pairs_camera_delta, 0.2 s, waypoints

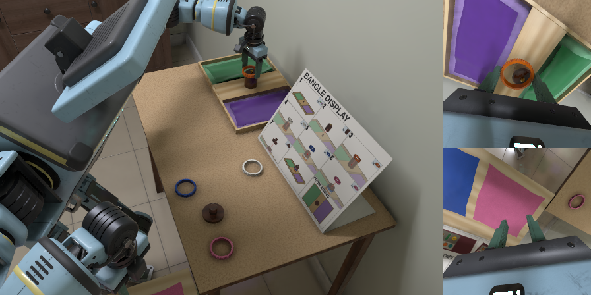R -189 278 821, 0 68 73, 48 -64 60, 40. L 112 -294 1501, -2 68 73, -58 -60 55, 66. Base. Camera 1011, 1 -68 -73

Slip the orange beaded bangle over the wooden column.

R: position x=+0 y=+0 z=+0 | L: position x=+4 y=-16 z=+15 rotation rx=+0.5 ry=+0.0 rz=+0.0 grip=-10 | base forward=+0 left=+0 turn_left=+0.0
